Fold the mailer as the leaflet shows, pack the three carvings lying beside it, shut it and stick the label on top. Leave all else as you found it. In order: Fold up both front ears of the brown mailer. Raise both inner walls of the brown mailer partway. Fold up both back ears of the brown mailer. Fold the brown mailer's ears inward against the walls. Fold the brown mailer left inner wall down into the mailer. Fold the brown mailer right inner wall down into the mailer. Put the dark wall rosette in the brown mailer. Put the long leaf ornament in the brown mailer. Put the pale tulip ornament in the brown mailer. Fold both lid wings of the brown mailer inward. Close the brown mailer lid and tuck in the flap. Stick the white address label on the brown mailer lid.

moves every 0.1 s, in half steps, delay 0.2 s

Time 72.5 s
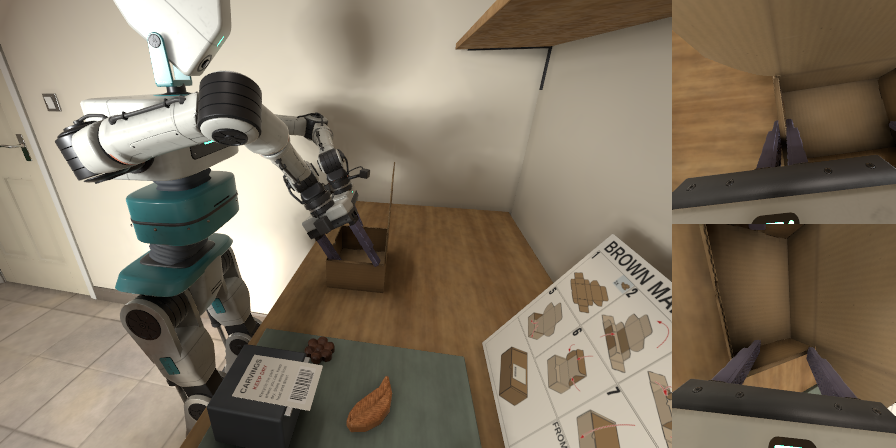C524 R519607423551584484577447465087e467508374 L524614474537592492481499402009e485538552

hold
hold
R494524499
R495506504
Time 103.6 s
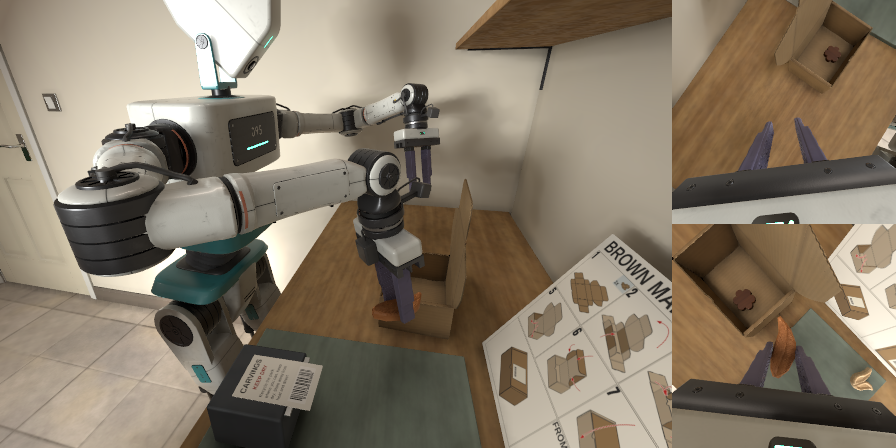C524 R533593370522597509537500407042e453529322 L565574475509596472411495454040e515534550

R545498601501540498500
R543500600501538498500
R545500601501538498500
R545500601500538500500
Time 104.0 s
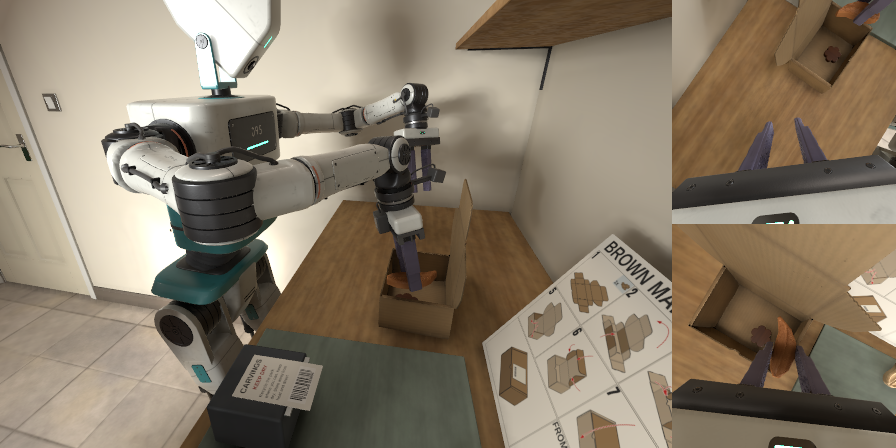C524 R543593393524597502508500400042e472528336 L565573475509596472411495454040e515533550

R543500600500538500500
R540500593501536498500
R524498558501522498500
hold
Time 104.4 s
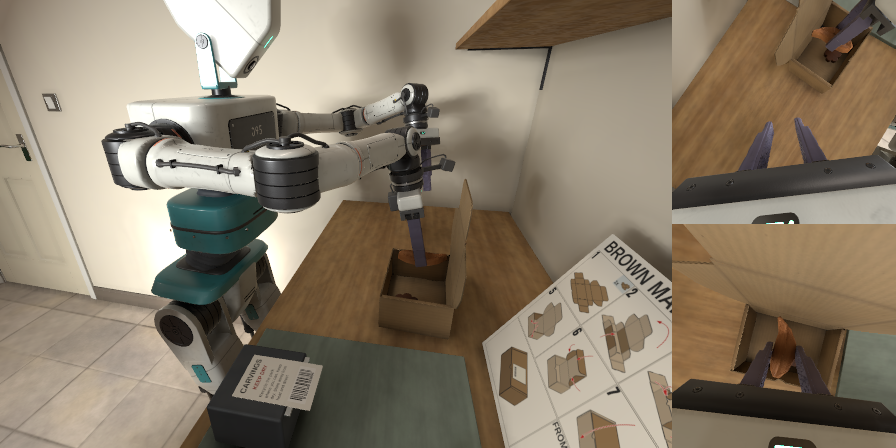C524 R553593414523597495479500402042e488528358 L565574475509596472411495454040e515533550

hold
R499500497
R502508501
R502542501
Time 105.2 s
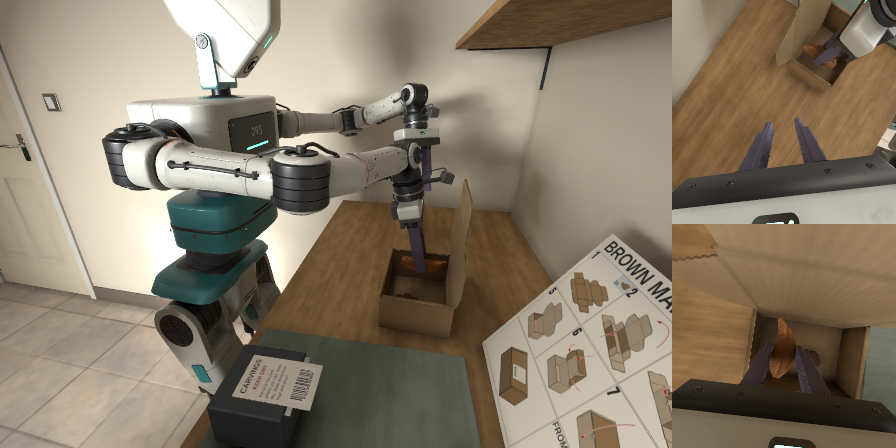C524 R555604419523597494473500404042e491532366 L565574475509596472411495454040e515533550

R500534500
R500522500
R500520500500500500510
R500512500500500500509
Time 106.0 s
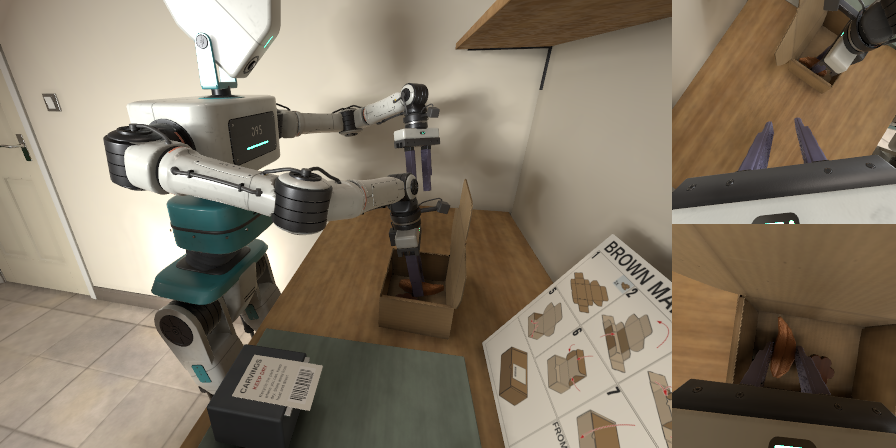C524 R555619419523597494473500404047e491541368 L565573475509596472411495454040e515533550

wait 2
R500468500
R500434500
R500420500
R498422499
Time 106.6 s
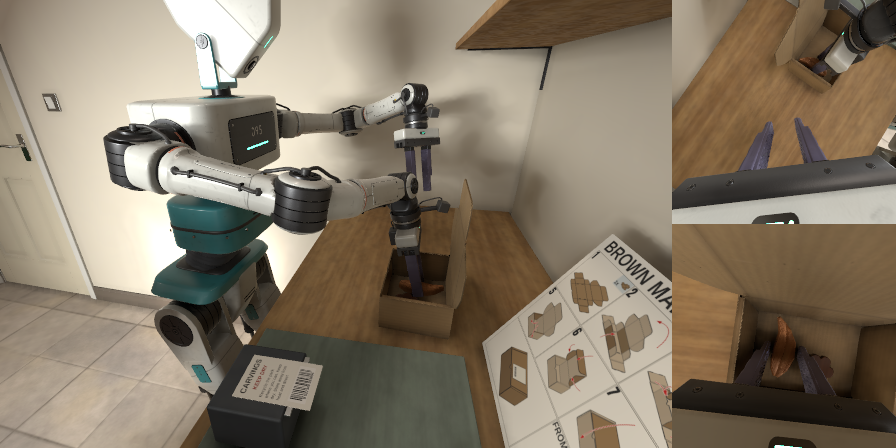C524 R555616419523597494473500404051e491540367 L565574475509596472411495454040e515533550

R500422500
R498428492
R487456455
R476486411
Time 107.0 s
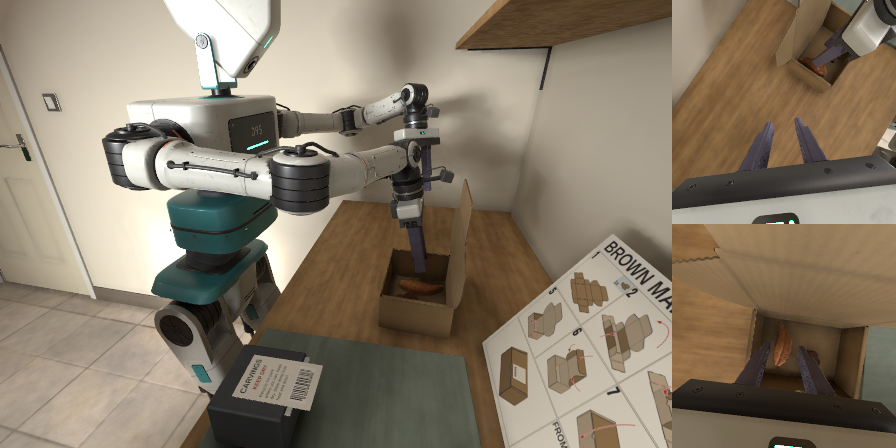C524 R555599419523597494473500404051e491531366 L565574475509596472411495454040e515533550

R471500392e455494408
R469502391500500500500e449494414
R468502393
R468502393
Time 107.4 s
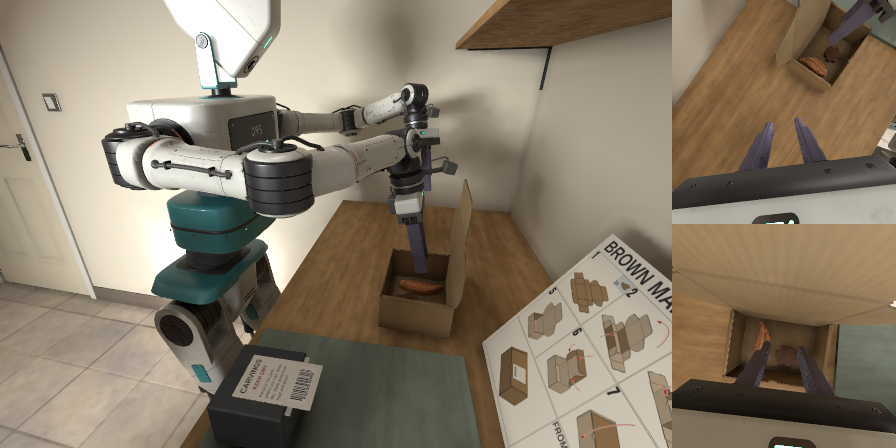C524 R550593403524597494473501404051e484528351 L565573475509596472411495454040e515533550

R471500392
R470500394
R468500393
R471500392499502502505
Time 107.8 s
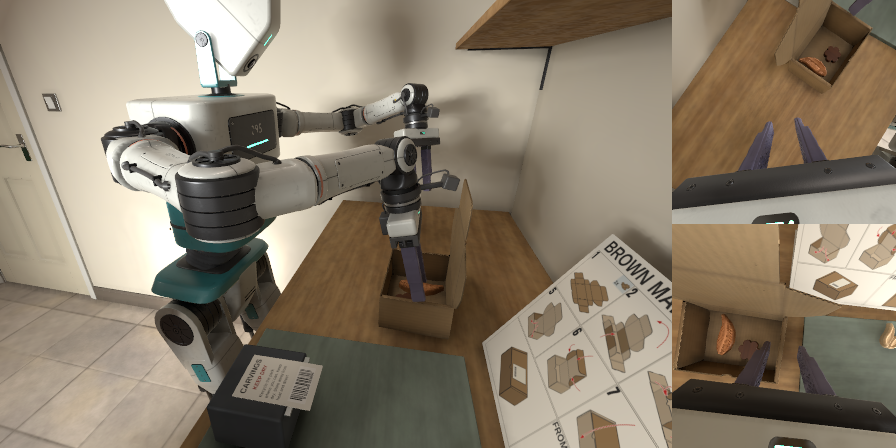C524 R543593379524597494473501404051e471528334 L565574475509596472411495454040e515533550

R479502390500510500500
R485502389500518500516
R493502387499530502500e466492480
R503502385499538502527
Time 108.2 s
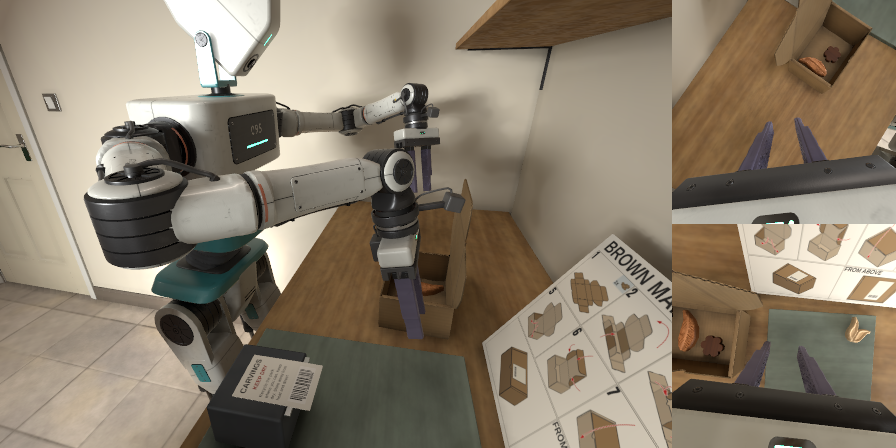C524 R537593356524597493470501405051e456529324 L564573475509596472411495454040e515533550

R507502386498542499500
R507504386498544499511
R506502385500546500500
R505502394499542502500
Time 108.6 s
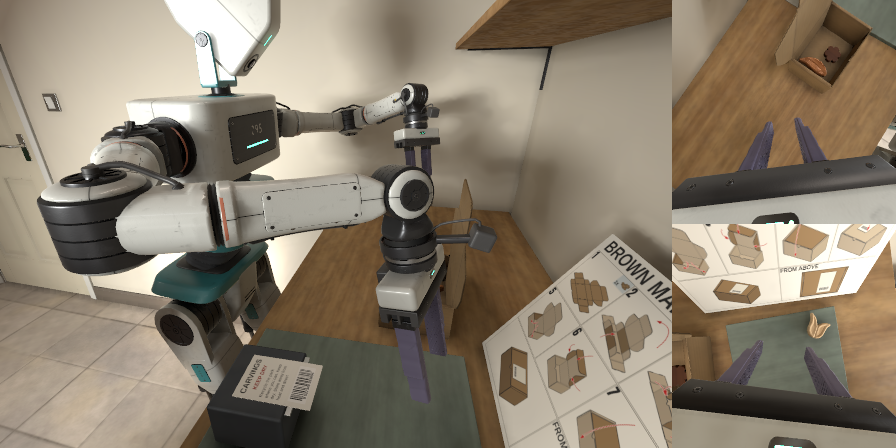C524 R537594331521597488446501416078e450528321 L565574475509596472411495454040e515533550

R503500437497526501500
R502500480
hold
hold
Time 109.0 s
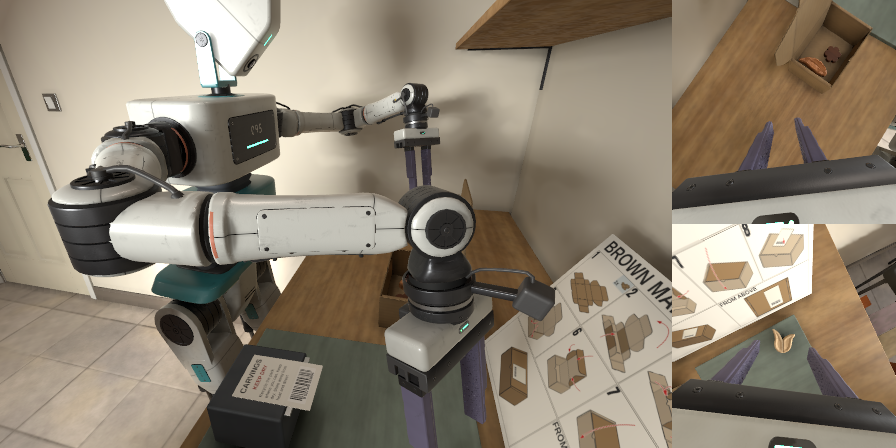C524 R538594310515597483425500434089e452528322 L565574475509596472411495454040e515533550

hold
hold
R505524499500500500493
R509552496500500500490
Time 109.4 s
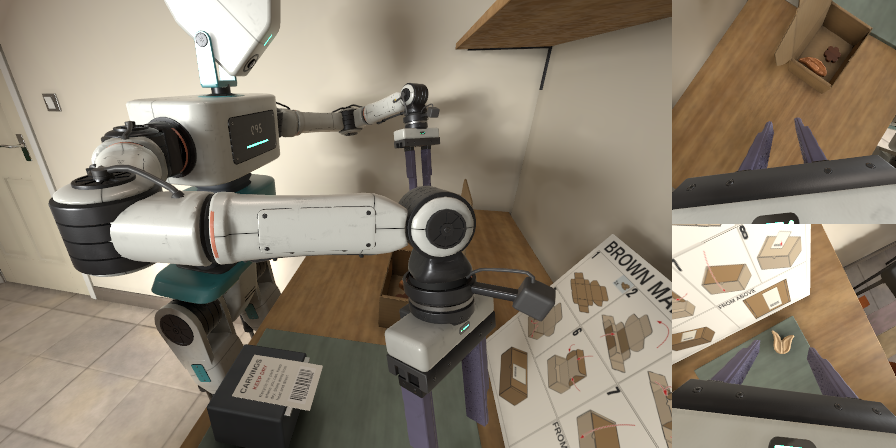C524 R538594309516597482424500435089e452528322 L565573475509596472411495454040e515533550

R506574497
R504578498
R501574498
R501560498
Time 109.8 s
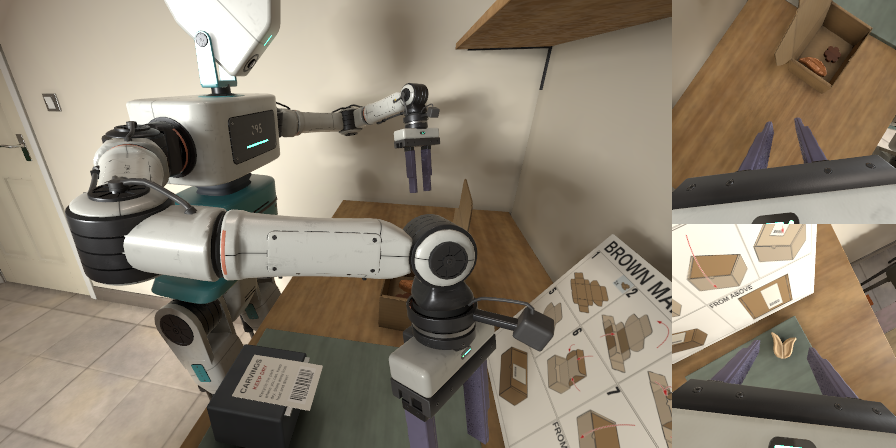C524 R539604309515597482424500435086e454532323 L565574475509596472411495454040e515533550

R500534500
R500510500
hold
R500500500500500500477
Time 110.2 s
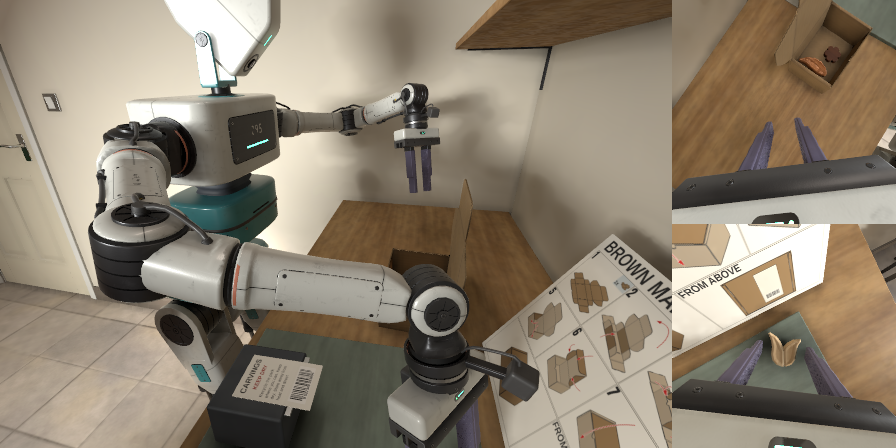C524 R539617308515597482424500435079e455537324 L565574475509596472411495454040e515533550

hold
hold
hold
hold
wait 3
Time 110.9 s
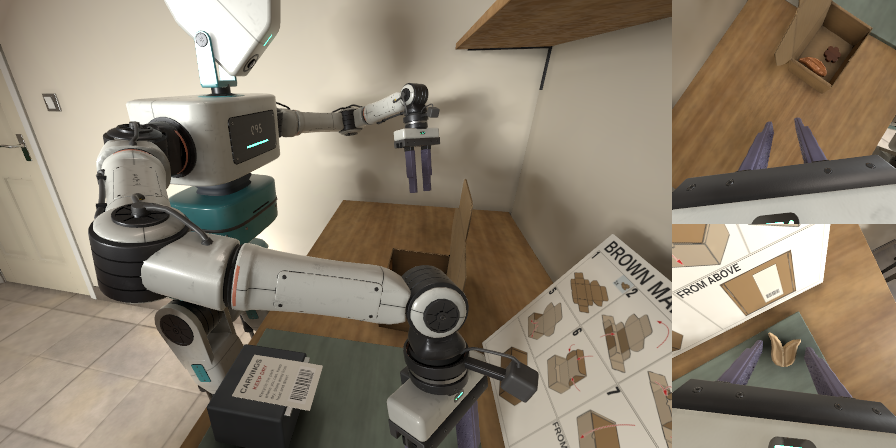C524 R539617308516597482424500435069e455537324 L565573475509596472411495454040e515533550

R500500500500500500477
hold
hold
hold
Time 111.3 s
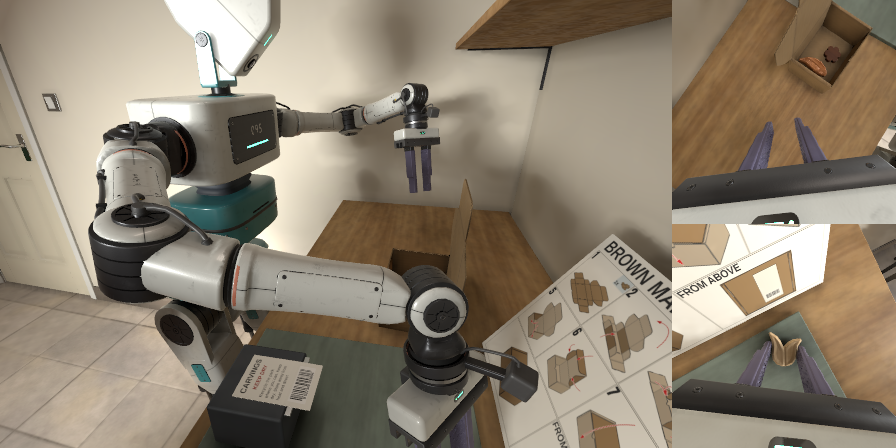C524 R539617308516597482424500435045e455537324 L565573475509596472411495454040e515533550

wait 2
R500452500
R501406503500498500500
R499390518499494497500e488452488
R496404537499486497500
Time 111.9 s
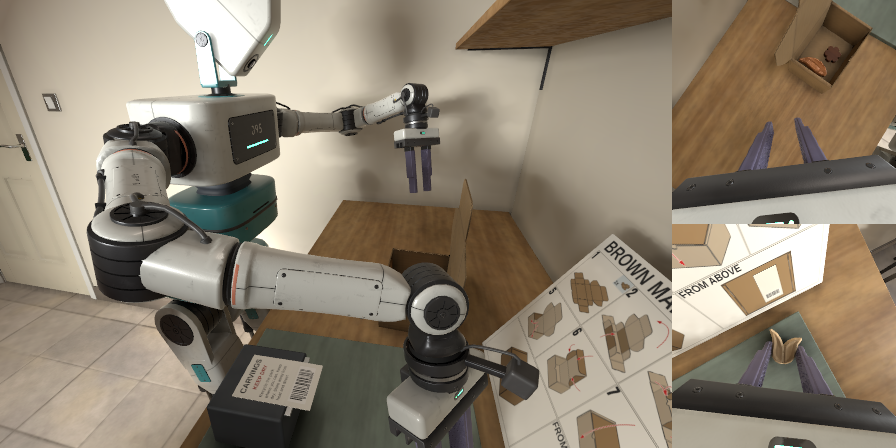C524 R539613308516597482424500434045e454536323 L565574475509596472411495454040e515533550

R495438567498474496500
R492474595496464495500
R493492610495458492500
R494496613496458491500
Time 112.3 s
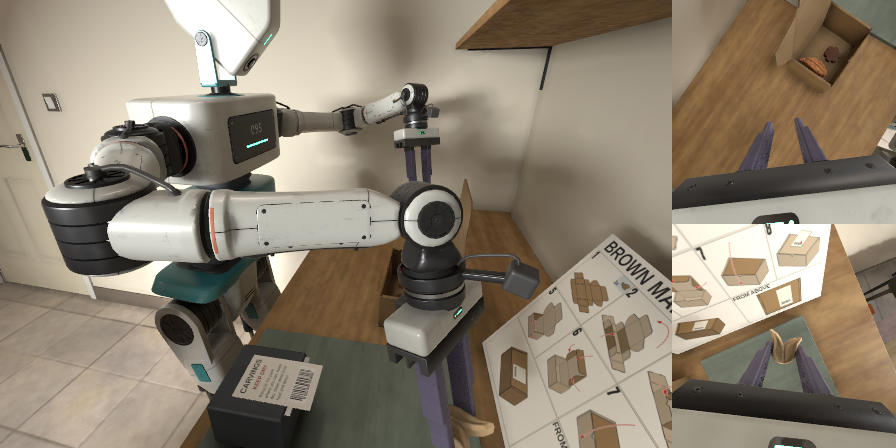C524 R539593317520596482432501426045e450528321 L565573475509596472411495454040e515533550

R495500614496458491500
R500502614497462494500e513498505
R513502612498472496500e539494516
R526500609499484497500
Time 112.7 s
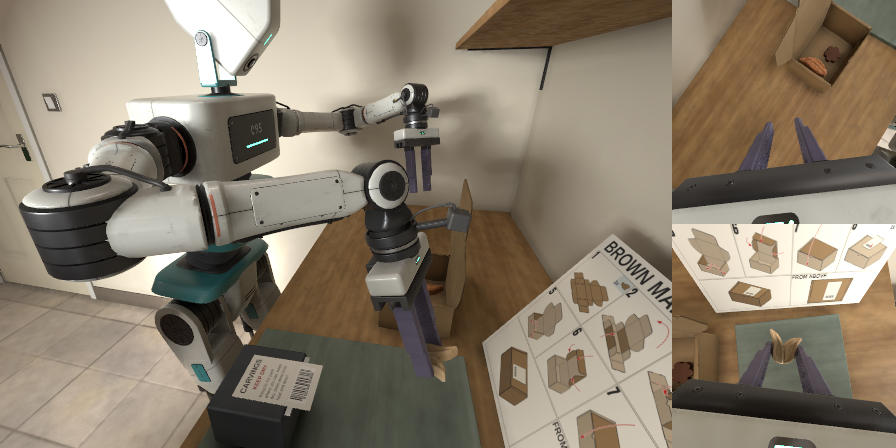C524 R537592341532594486459501409045e448529320 L564574475509596472411495454040e515533550

R537500606501492498500
R544498603
R545500601500500500500
R545500601
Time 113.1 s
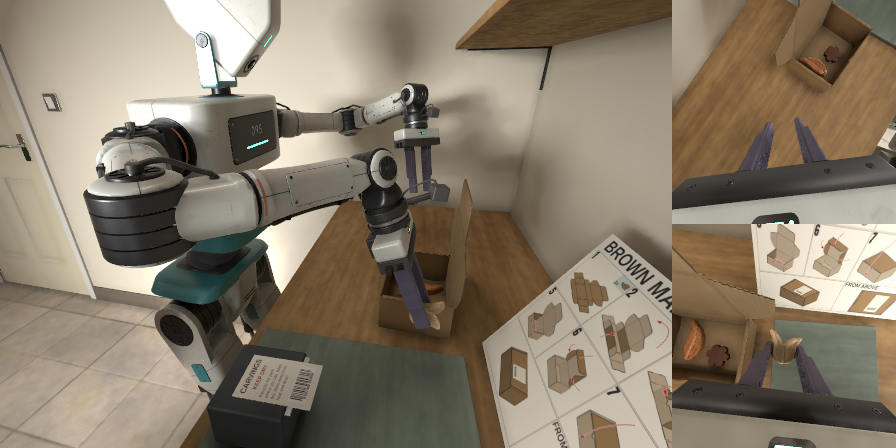C524 R543592366536593490473500404045e459528326 L565574475509596472411495454040e515533550

R545500601
R542498594
R525500559
hold
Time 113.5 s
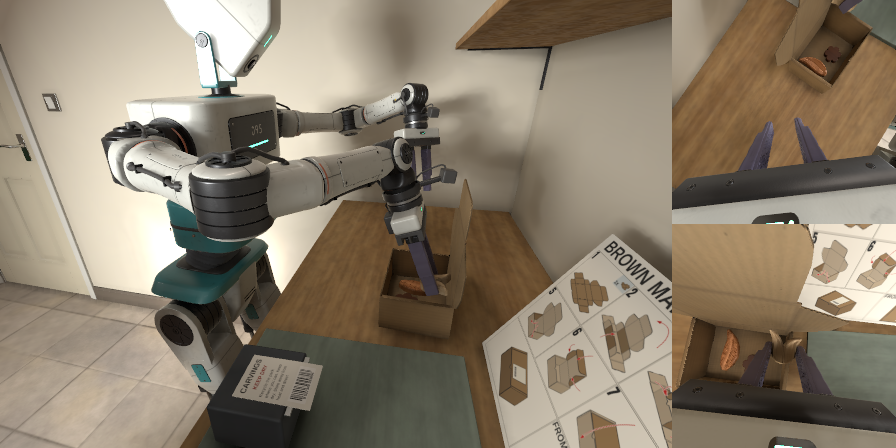C524 R553592388535593490473500404045e477529341 L565573475509596472411495454040e515533550

R500500500
hold
R500506500
R501540498e500510500
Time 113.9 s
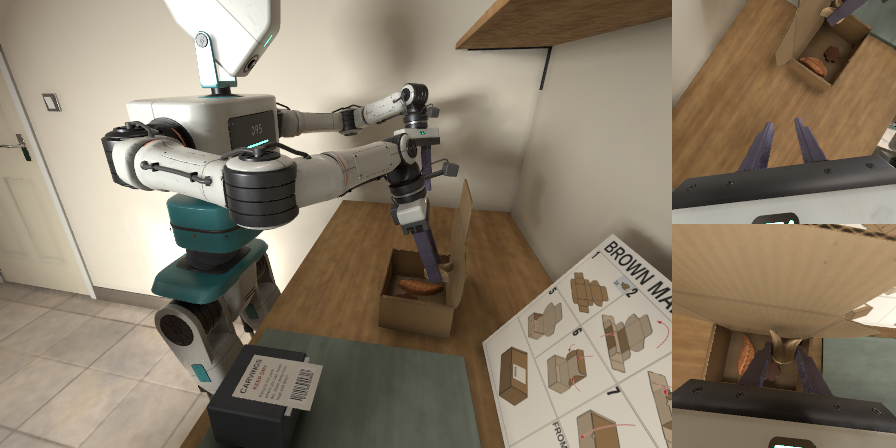C524 R556592395536593490473500404045e481529347 L564573475509596472411495454040e515533550

R499578497
R500594500
R500590500
R500564500
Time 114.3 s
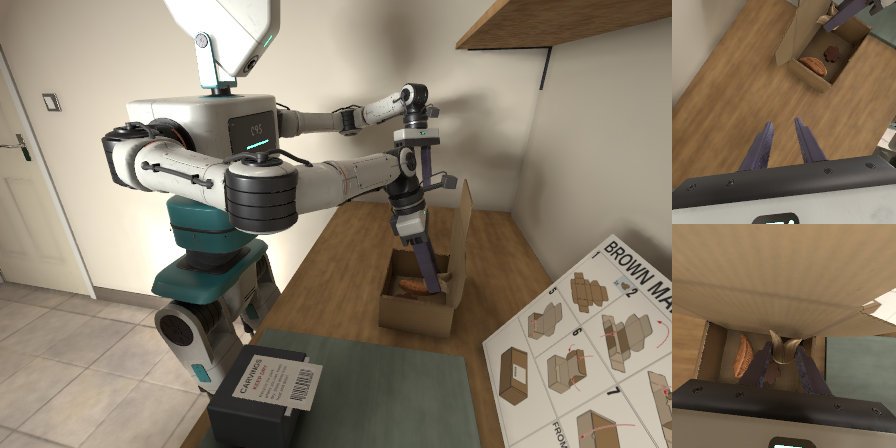C524 R556601395535593490473500404045e481532347 L564574475509596472411495454040e515533550

R500536500
R500522500
R499520502500500500510
R499512502500500500509
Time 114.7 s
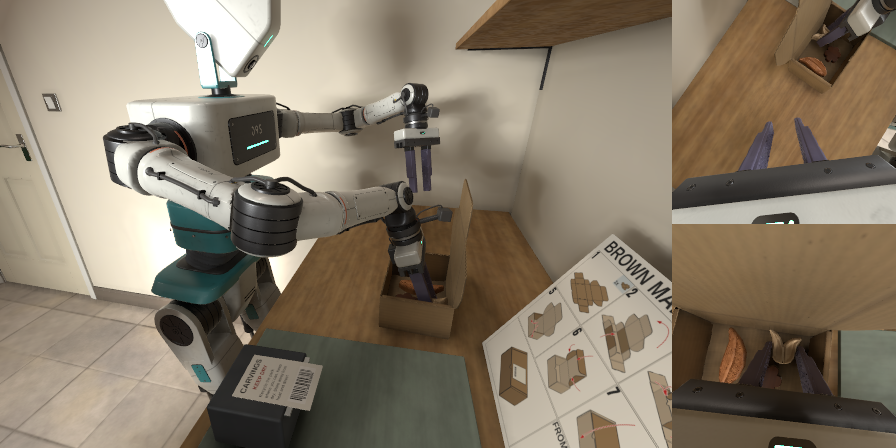C524 R556615395536593490473500404045e481539348 L565573475509596472411495454040e515533550

hold
hold
hold
hold
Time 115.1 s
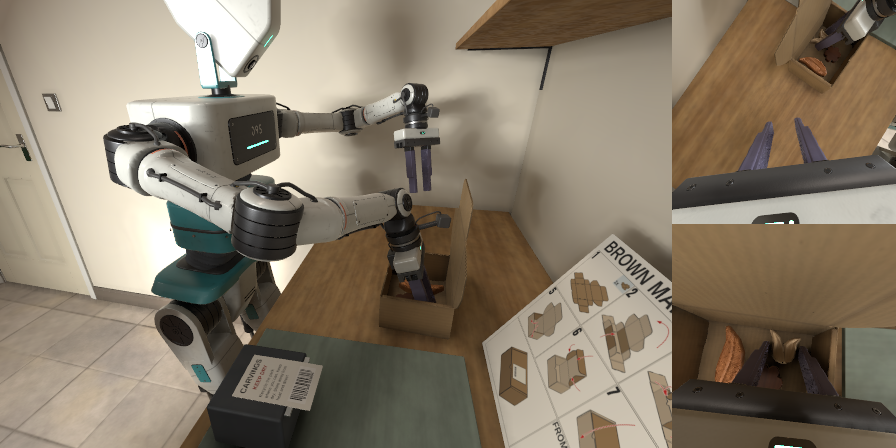C524 R556618396536593490473500404054e481541349 L565573475509596472411495454040e515533550

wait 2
R501466498
R501434498
R500422500
R499424502
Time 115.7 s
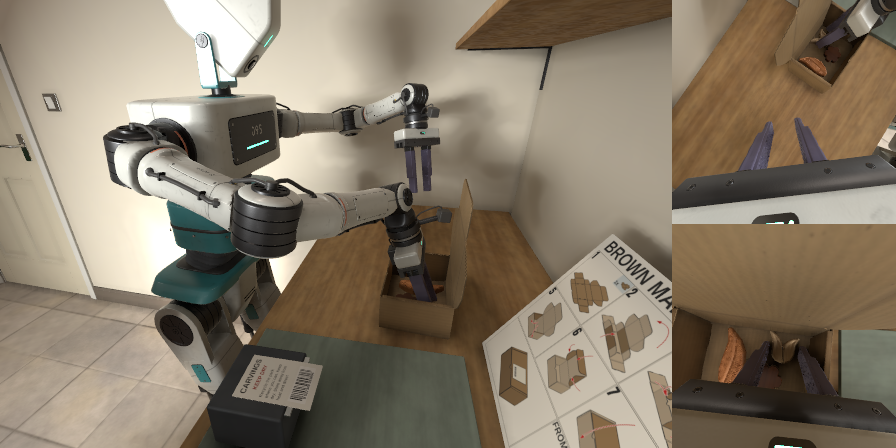C524 R556613395536593490473500404054e481540348 L565574475509596472411495454040e515533550

R500422500
R497426494500496500497 L501500498500502500500
R483440469499476502500 L509498485497512498500
R469456442499452502500 L517496471494522499500
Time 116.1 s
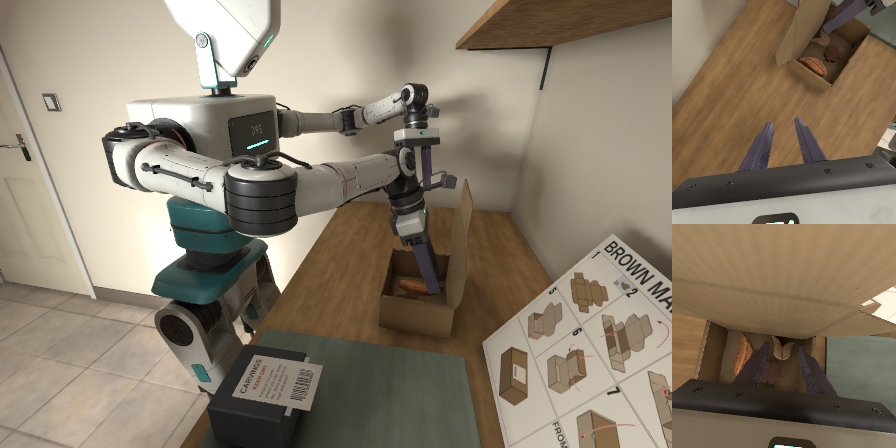C524 R556596395536593490473500404054e481531347 L565574475509596472411495454040e515533550

R464462427501442503497 L521496464492526498500
R462464426501440503494e422486428 L522496462492528498500e506502485
R460464430499440502500e422486440 L522496467491528499500e516498470
R458462429499440502497 L524494468491528499500
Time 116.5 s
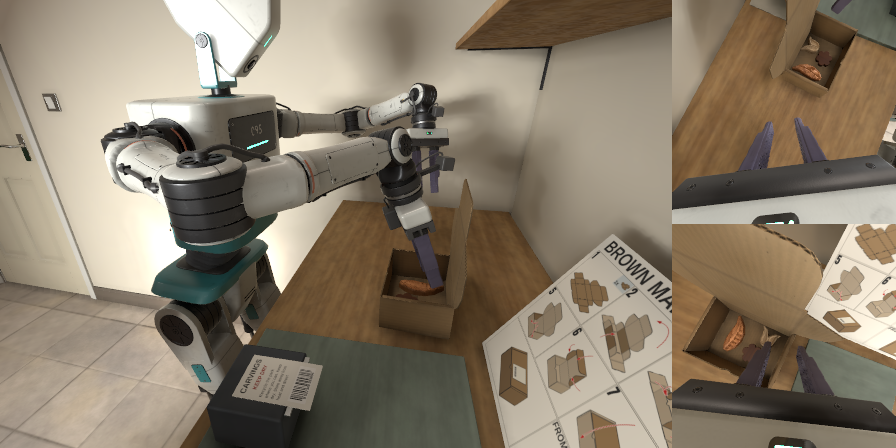C524 R549586383536593503508500400045e470527334 L568573469505594466405495470040e518534546

R459464427501440503500 L523496465492528498500
R463464429501440503500 L521496464492528498500
R480464444499438502500 L520494466490526497500
R505464461496436502500 L521496468490526497500
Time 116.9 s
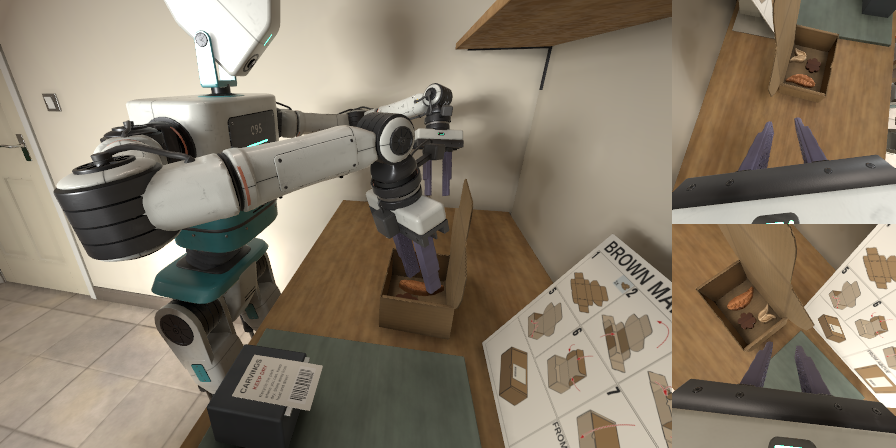C524 R540577367531593519551500414042e454525323 L573572461498592460401494491040e522533538

R540466487495438504500 L524498468492528498500
R568470508495444504500 L524498468492528498500
R572476519496452502500 L519498472492524498500
R565480520496458502500 L517496475495520497500
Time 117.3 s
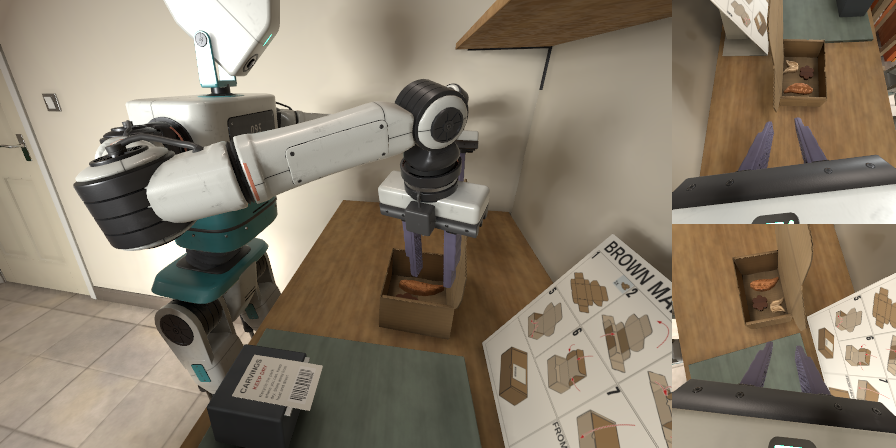C524 R544569360518594529584501446042e458523325 L578571454490589455401495513040e526533528

R552482514495466501500 L512496479497516498500
R528492507496482500500 L507498488497508498500
L504500498498502499500
R501500498
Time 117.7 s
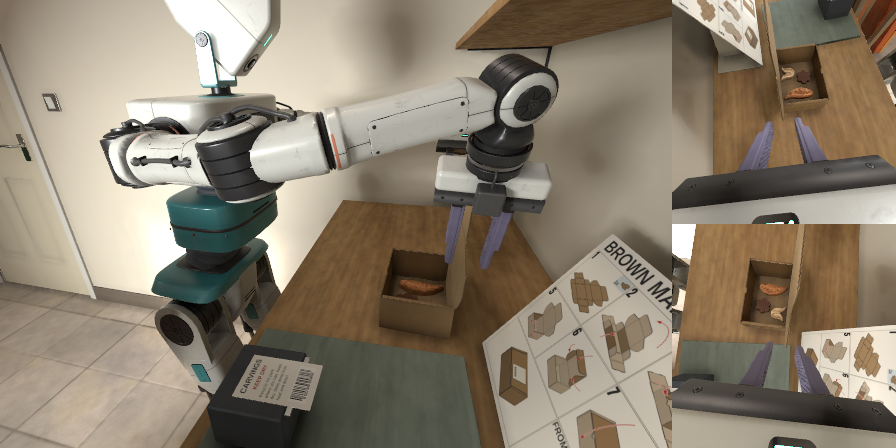C524 R557565364507595531596503472042e478518343 L581570449484587453404497527040e528530516

hold
R503506502500498500492 L499506497500500500494
R505524508500496500500 L495522488500502500500
R506542513500496500486 L493536480500504500488
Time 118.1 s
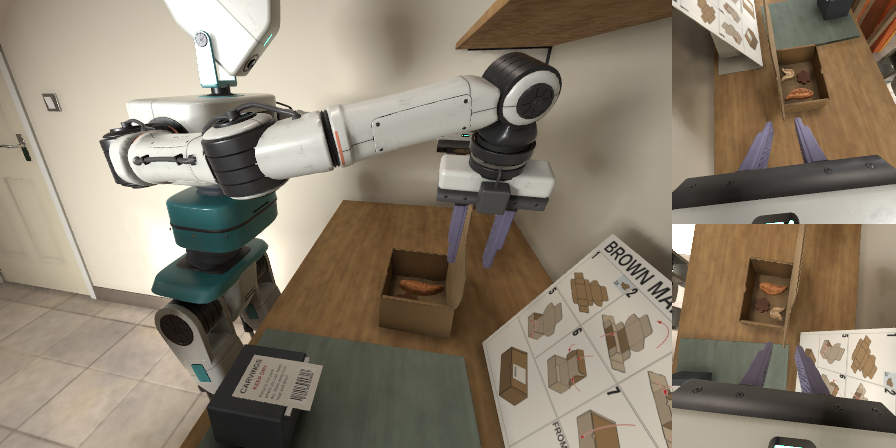C524 R557565364507595530596502473042e479518345 L581570448484587453404498528040e528530516

R505548515 L493542477
R502548515500498500494 L493544477500500500482
R501546514 L493542477
R502540513 L493536480
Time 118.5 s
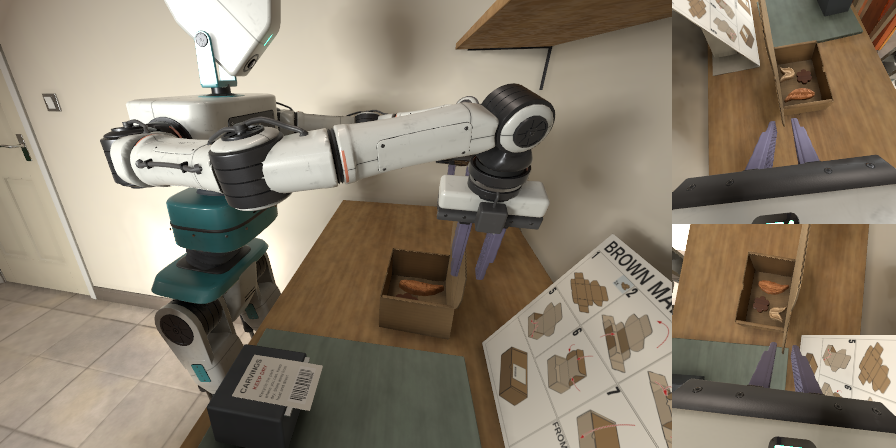C524 R558574367506595531597502475022e480521345 L580578444483587453404497529022e528533514

R501522505 L495520488
R502506501
hold
R499500502500500500478 L499500502500500500478
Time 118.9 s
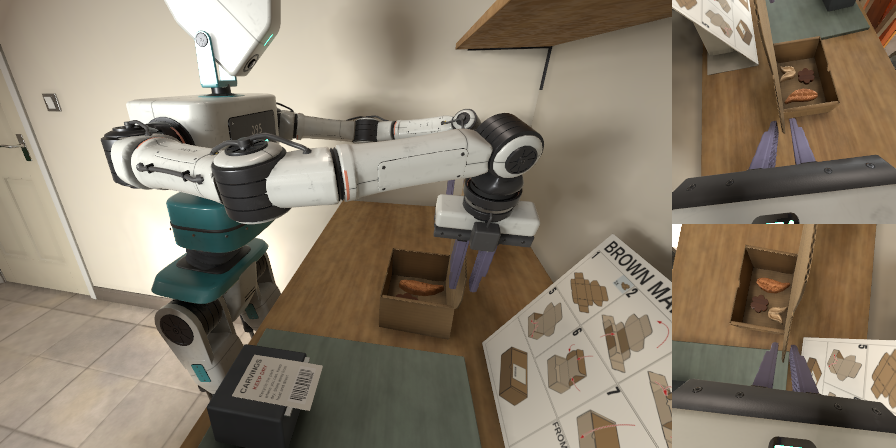C524 R558581369506595531597502475022e480526345 L579585441483587453404497529022e528537513

L500500500
hold
hold
hold
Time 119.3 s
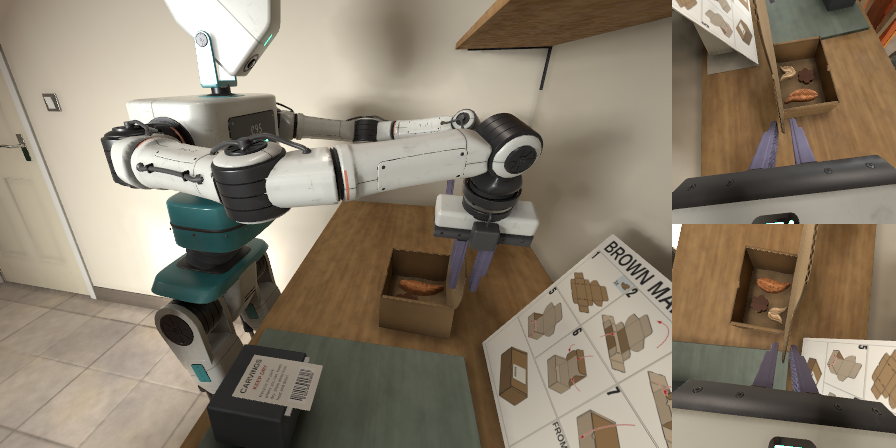C524 R558581369506595531597502475012e480526345 L578585441483587453404497529022e528537514

hold
hold
hold
R492500502500524500500 L489500503502476501500
R483498506498546499500 L478500506502454501500
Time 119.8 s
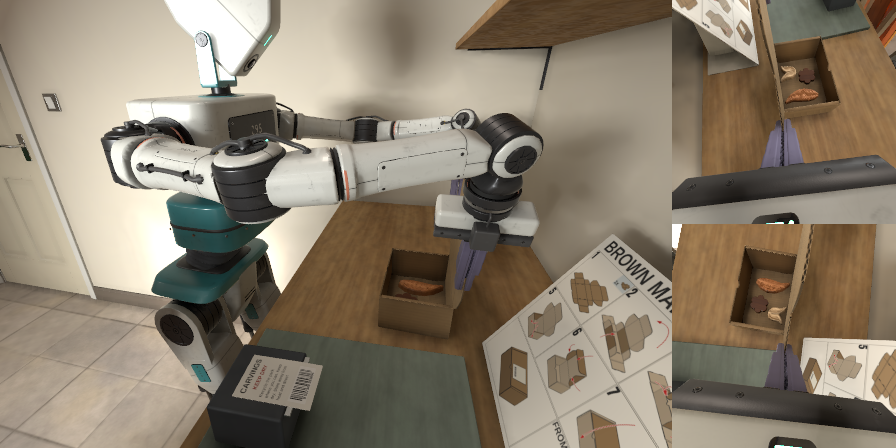C524 R558581369506595531597502475002e480526345 L579584441484587453404498529002e528537514

R478498510498554499500 L470498503501446498500
R479500511499556502500 L472498500502446501500
R483502513499556502500 L473500495502446501500
R484500516499556502500 L474500494502444501500
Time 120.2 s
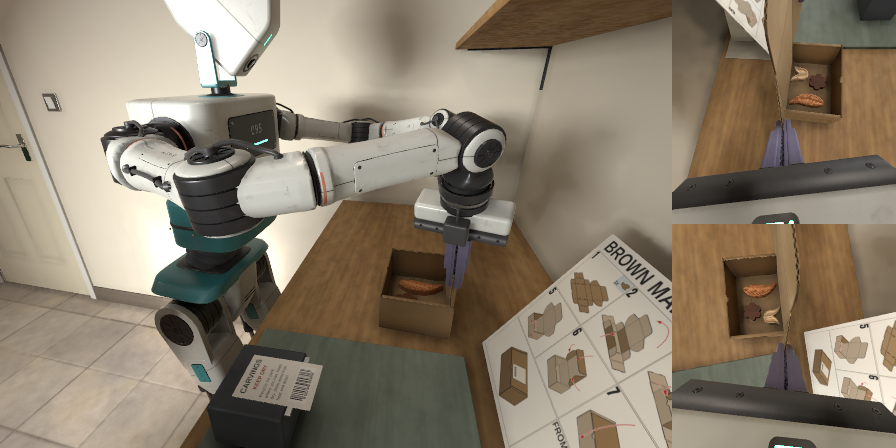C524 R555580371516595526584501445002e473526337 L574584442501587451400499496002e525541527

R484498519499556502500e487486487 L473500491502444501500
R487500518499554502500e492482493 L474500489502446501500e500500500
R489500519499554502500 L476500486502446501500e506504485
R491500520501556503500 L478502482502446501500e512500472
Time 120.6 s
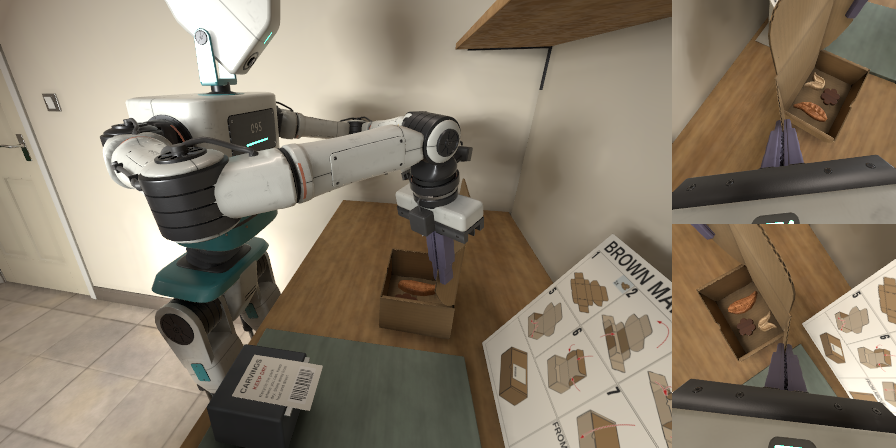C524 R551580374525595517554501416002e467525331 L568584440521587456410499456002e522541535

R494498522501556503500 L482500480502446501500
R496500523499554502500 L483500481502446501500
R497500524499554502500 L484500479503446499500
R500500523500554500500 L485500477503446499500
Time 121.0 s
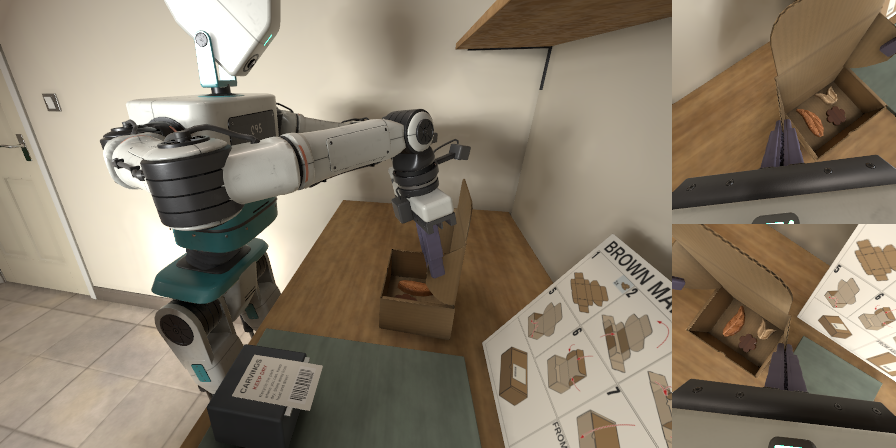C524 R550580379529596505515501401002e468522332 L564584436537588469436499423002e524541531

R503500523500554500500 L489502475501446498500
R504500521498552499500 L493502477501450498500
R494506515497532489500 L488508488496470486500
R483512509494510475500 L484516500493490473500
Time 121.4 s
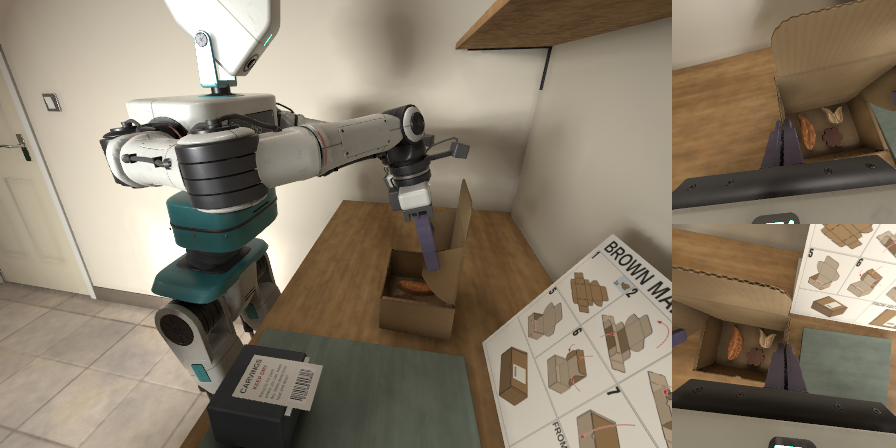C524 R550580384529595492474500404002e474520338 L561584431546588487473501404002e527541515

R476516505492502470500 L483520506493500468500
R478516506491500472500 L484520507493500468500
R481518505491500472500 L485522505492498470500e497510510
R481520505491502472500 L485524505492500470500e499502506
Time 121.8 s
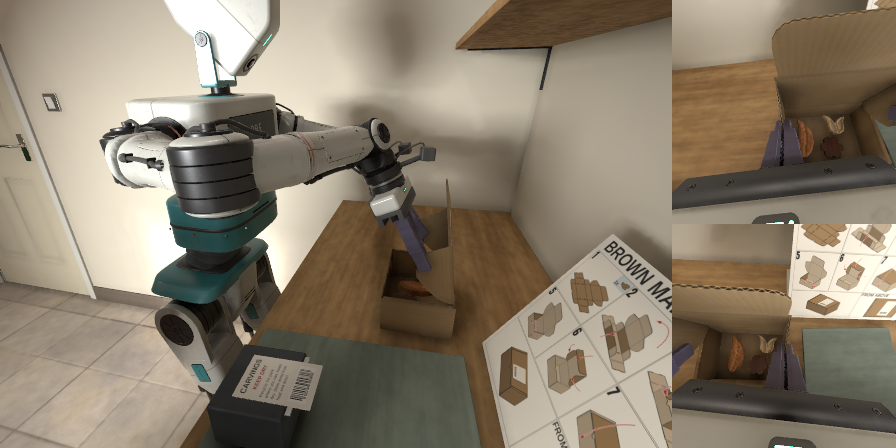C524 R547583386546588485465502406002e472521336 L558587431563576487481499402002e526544513

R484522504491500472500 L488524505493500468500e501498498
R486522504491500472500 L487524502492500470500e506478478
R487522502492500474500 L487524499493500473500e516428449
R489520503493500477500 L488524500494500475500e515394416
